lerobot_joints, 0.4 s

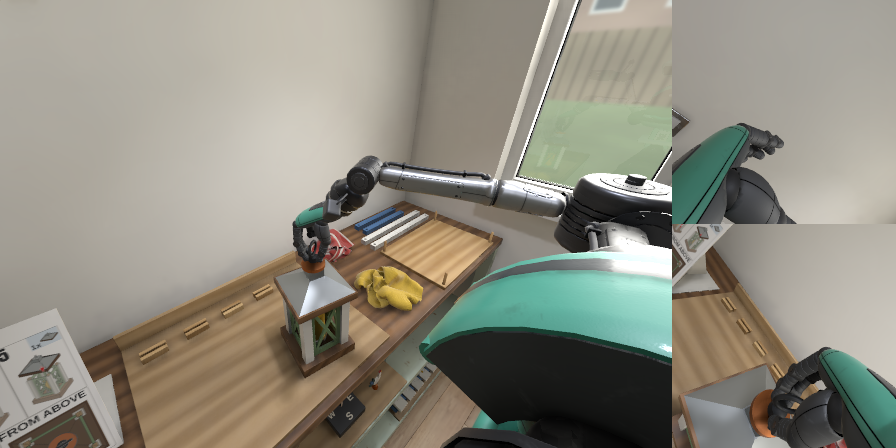R joints 69 90 -68 114 89 -53 2, 444 -355 304, 0 0 -100, 93 38 0, 13, tips 15 32 125, 23 59 125, 6 60 126, -10 41 58, -21 40 52. L joints 33 45 21 109 95 -65 65, 464 295 645, 22 -97 2, -97 -22 -9, 96, tips 15 12 123, 21 -106 124, 4 -106 125, -13 -107 122, -28 -104 102. Torso joints 411. Base. Head -44 30. Camera 68 -62 656, 62 -60 -50, -69 -72 1
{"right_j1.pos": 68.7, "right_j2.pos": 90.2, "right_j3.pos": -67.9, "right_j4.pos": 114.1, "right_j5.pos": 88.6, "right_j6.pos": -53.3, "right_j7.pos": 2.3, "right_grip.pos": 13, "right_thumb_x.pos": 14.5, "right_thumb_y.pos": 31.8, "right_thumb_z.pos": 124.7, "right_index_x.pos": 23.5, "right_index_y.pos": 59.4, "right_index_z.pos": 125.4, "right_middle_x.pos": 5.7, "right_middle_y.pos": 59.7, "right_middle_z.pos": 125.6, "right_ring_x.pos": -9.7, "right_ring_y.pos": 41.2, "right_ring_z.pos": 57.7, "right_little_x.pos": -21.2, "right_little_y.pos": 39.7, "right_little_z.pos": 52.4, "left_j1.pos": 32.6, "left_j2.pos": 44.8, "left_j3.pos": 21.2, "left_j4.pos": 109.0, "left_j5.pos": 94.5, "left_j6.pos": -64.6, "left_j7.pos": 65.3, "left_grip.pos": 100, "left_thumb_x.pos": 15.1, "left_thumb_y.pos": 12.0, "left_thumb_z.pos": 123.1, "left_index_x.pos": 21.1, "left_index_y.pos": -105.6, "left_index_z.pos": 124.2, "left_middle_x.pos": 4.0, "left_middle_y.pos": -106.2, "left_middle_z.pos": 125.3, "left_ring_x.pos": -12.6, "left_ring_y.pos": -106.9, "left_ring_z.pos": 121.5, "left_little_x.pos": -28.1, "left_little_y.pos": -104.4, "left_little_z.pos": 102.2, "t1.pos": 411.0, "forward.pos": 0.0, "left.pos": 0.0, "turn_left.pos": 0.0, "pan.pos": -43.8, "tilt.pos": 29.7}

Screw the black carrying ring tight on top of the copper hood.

{"right_j1.pos": 67.8, "right_j2.pos": 85.2, "right_j3.pos": -66.0, "right_j4.pos": 123.4, "right_j5.pos": 56.9, "right_j6.pos": -73.4, "right_j7.pos": 62.2, "right_grip.pos": 0, "right_thumb_x.pos": 17.3, "right_thumb_y.pos": 53.3, "right_thumb_z.pos": 117.6, "right_index_x.pos": 21.9, "right_index_y.pos": 50.3, "right_index_z.pos": 122.4, "right_middle_x.pos": 5.4, "right_middle_y.pos": 48.0, "right_middle_z.pos": 120.6, "right_ring_x.pos": -9.7, "right_ring_y.pos": 41.7, "right_ring_z.pos": 56.5, "right_little_x.pos": -21.0, "right_little_y.pos": 40.2, "right_little_z.pos": 51.9, "left_j1.pos": 32.6, "left_j2.pos": 44.8, "left_j3.pos": 21.2, "left_j4.pos": 109.0, "left_j5.pos": 94.5, "left_j6.pos": -64.6, "left_j7.pos": 65.3, "left_grip.pos": 100, "left_thumb_x.pos": 15.0, "left_thumb_y.pos": 12.0, "left_thumb_z.pos": 123.1, "left_index_x.pos": 21.1, "left_index_y.pos": -105.6, "left_index_z.pos": 124.2, "left_middle_x.pos": 4.0, "left_middle_y.pos": -106.2, "left_middle_z.pos": 125.3, "left_ring_x.pos": -12.6, "left_ring_y.pos": -106.9, "left_ring_z.pos": 121.5, "left_little_x.pos": -28.1, "left_little_y.pos": -104.4, "left_little_z.pos": 102.2, "t1.pos": 411.0, "forward.pos": 0.0, "left.pos": -0.1, "turn_left.pos": 0.0, "pan.pos": -43.7, "tilt.pos": 29.7}
